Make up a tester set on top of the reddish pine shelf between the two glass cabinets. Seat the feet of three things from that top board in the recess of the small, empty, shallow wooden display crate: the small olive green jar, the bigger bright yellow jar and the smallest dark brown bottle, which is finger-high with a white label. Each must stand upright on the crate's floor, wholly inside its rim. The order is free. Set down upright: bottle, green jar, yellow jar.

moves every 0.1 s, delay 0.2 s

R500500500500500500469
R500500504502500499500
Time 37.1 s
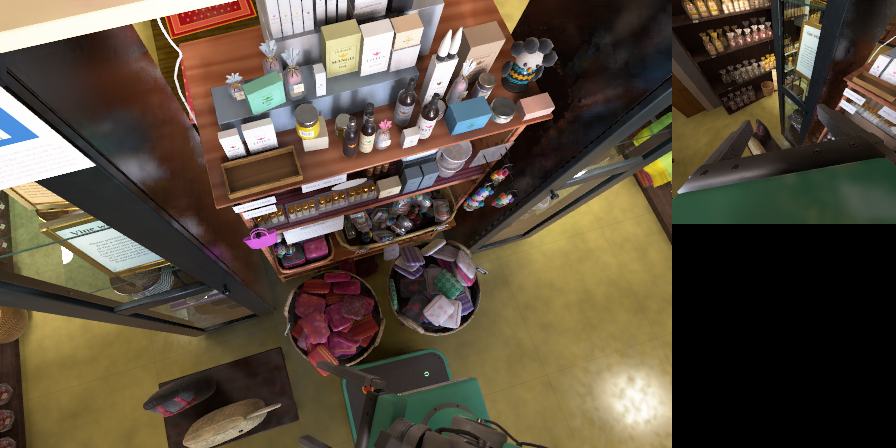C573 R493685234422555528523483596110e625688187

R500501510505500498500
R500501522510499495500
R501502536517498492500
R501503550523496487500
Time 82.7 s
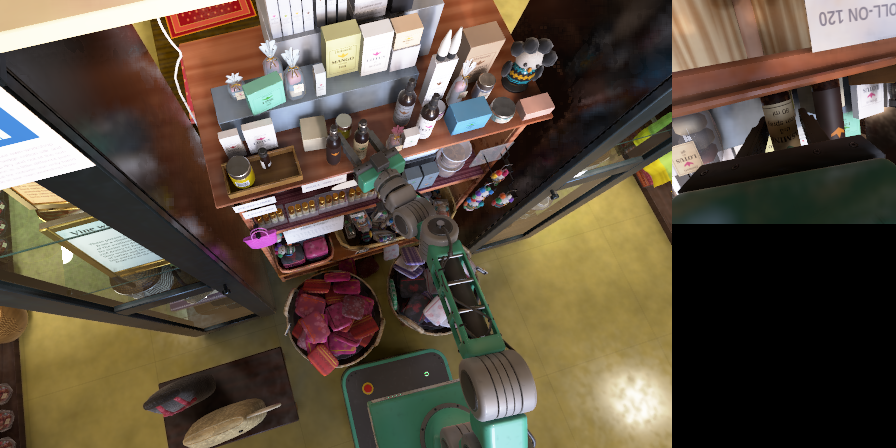C573 R510721383449510585414500449050e569684241

R496501508501500500460
R498500504501500500460
R500499501500500500460
R500500500500500500460
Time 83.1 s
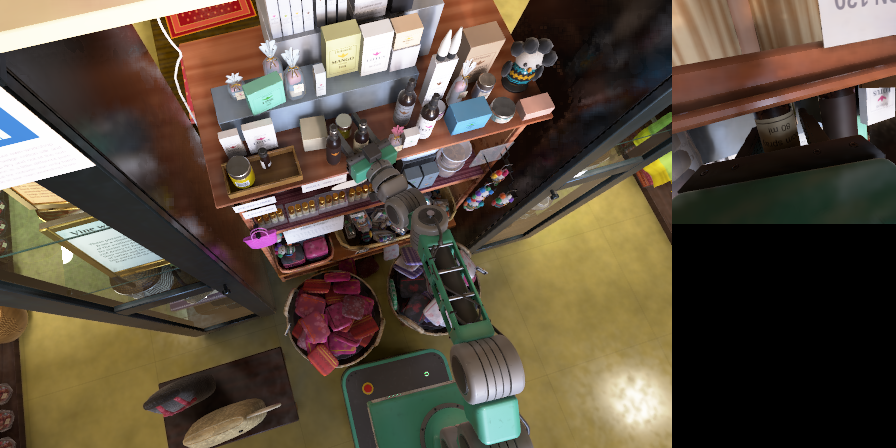C573 R507722389449509585414500448044e567687247

R500500500500500500490
R500500500500500500490
R500500500500500500490
hold
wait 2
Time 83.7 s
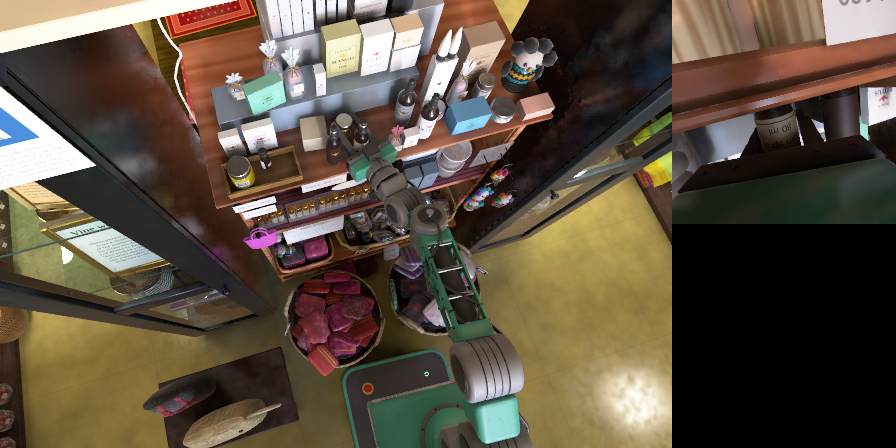C573 R507722389449509585414500448041e567687247

hold
R500492499
R500483499
R500471500
R500466500
R500462500
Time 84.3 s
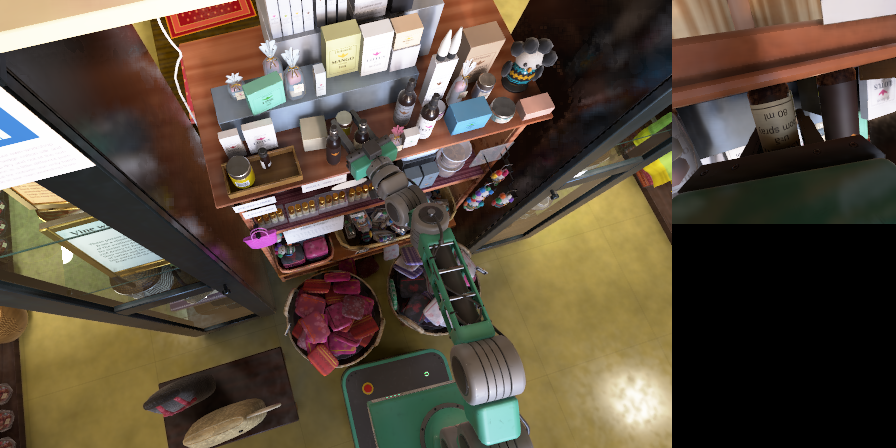C573 R507718389449509585414500448041e567686246

R500461500
R500462500
R500465500
R500469500
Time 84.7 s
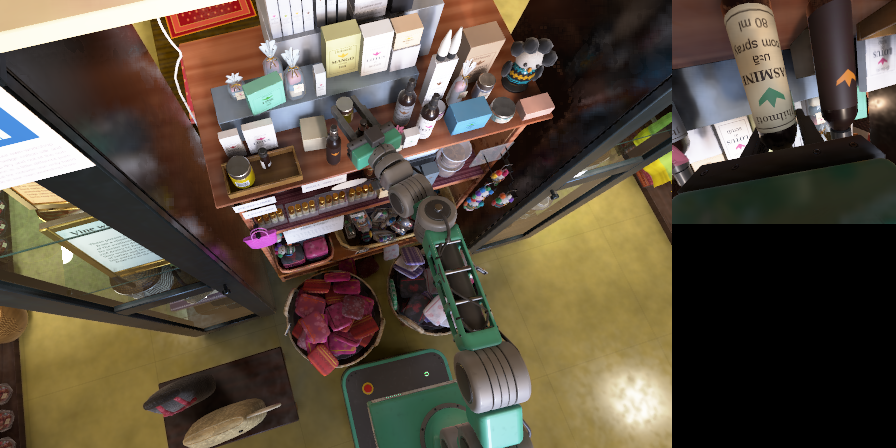C573 R507703389449509585414500448041e568683244

R500476500
R500487500
hold
hold
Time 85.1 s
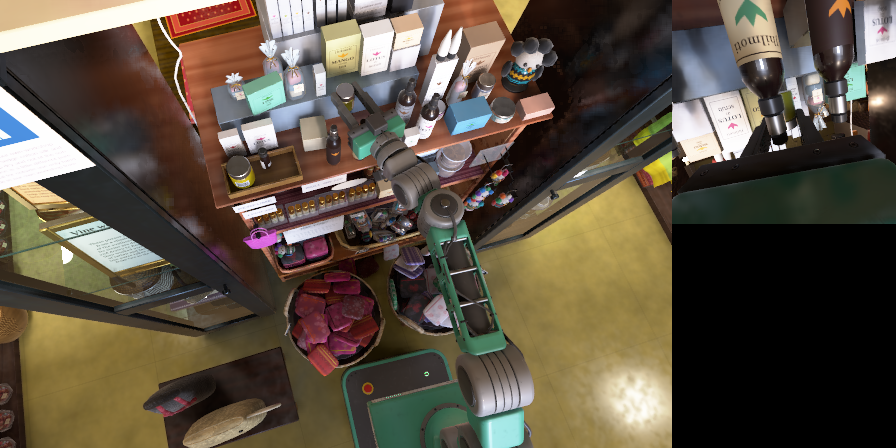C573 R507692389449509585414500448041e568681242

R497494497500499500500
R492488493500498500500
R481484486500498500500
R471487480500498500500
R461493475
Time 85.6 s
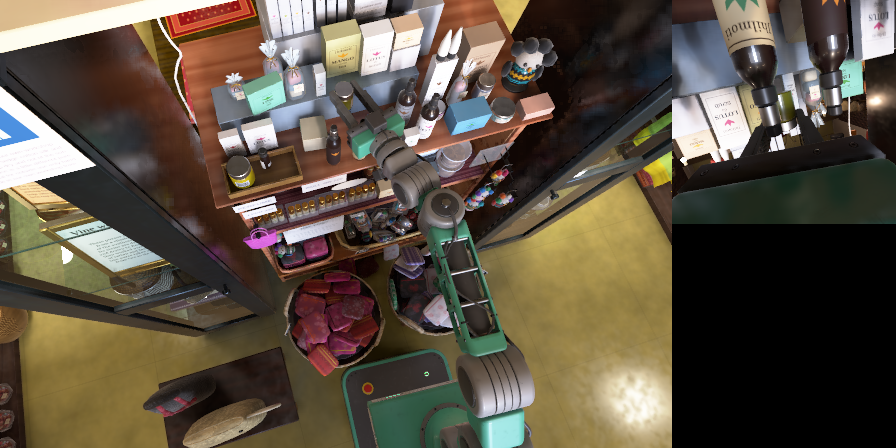C573 R505689387447509585415500447041e567680241

R456500472
R455510470500499500500
R459518471500498500500
R466531473500497500500
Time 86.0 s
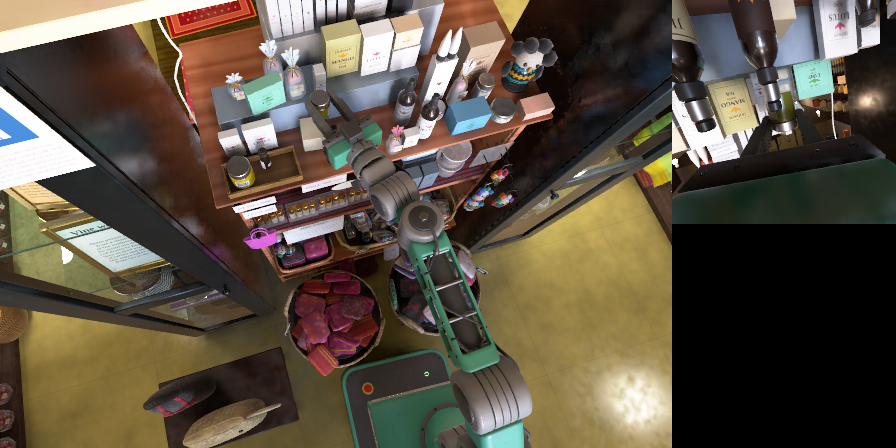C573 R491686379446509584416500446041e564679236

R473540476500497500500
R479547479500496500500
R484548482500496500500
R489546487
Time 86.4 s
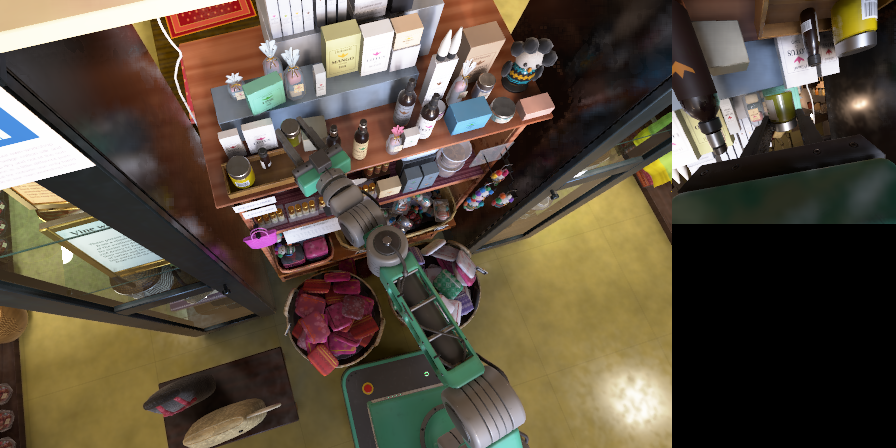C573 R476698368444509582418500443041e561678232

R493538491500498501500
R496528495
R499518499
R500509500
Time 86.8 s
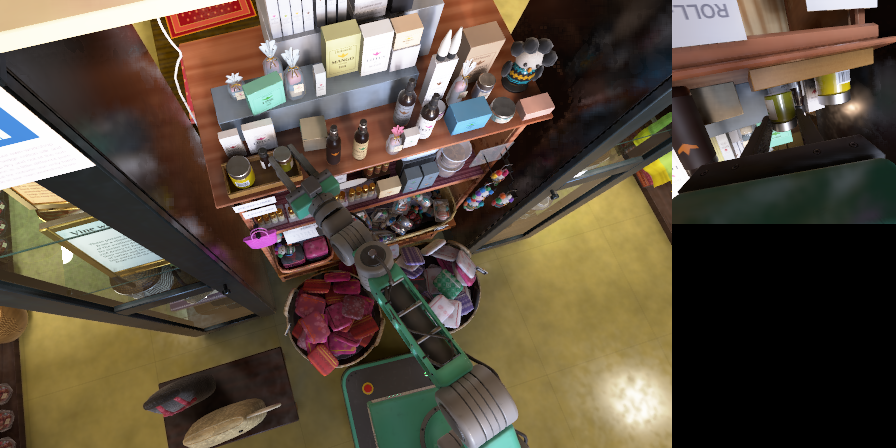C573 R471716362440509580420500440041e559681233

R501504500500500500520
hold
hold
hold
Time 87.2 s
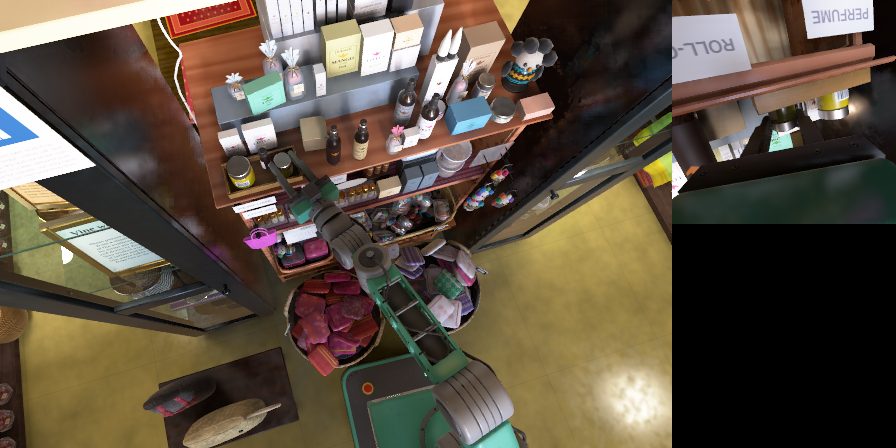C573 R471721362440508579420500440041e558682234

hold
hold
hold
hold
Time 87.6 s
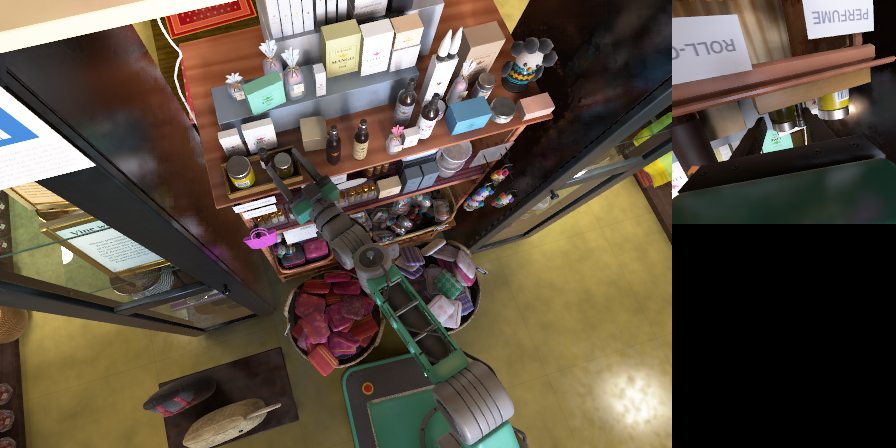C573 R471721362440508579420500440061e558682234

R505500494
R511498486500500500540
R520492474500500500540
R526488466500500499540
R529482462500500499540
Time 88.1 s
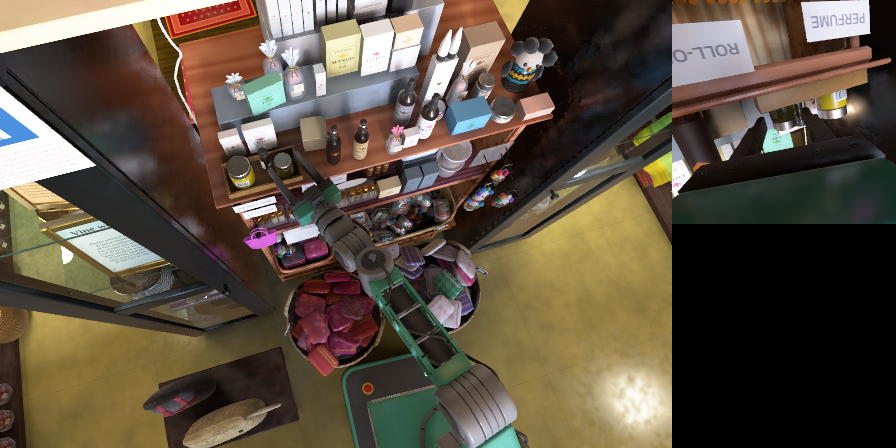C573 R473721359440508579420500440061e560681232

R528479464500500500540
R522482473500500500540
R515488482500500500532
R507494492
